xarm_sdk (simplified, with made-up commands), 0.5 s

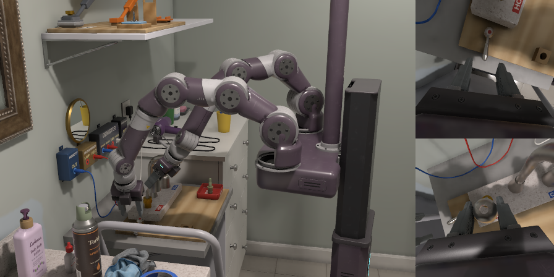R 544 57 152, 64 -4 -77, -5 -100 2, 44. L 535 221 110, 13 -39 -91, -95 -30 0, 46. Base. Camera -241 1446 782, 36 -89 -29, -93 -38 -1
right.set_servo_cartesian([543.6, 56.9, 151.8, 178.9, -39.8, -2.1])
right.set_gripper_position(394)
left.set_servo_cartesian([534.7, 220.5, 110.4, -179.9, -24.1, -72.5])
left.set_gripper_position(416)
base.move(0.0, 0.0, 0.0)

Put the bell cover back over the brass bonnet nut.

right.set_servo_cartesian([575.6, 52.6, 109.6, 179.0, -39.9, -2.1])
right.set_gripper_position(304)
left.set_servo_cartesian([535.7, 220.3, 109.8, -179.9, -24.1, -72.6])
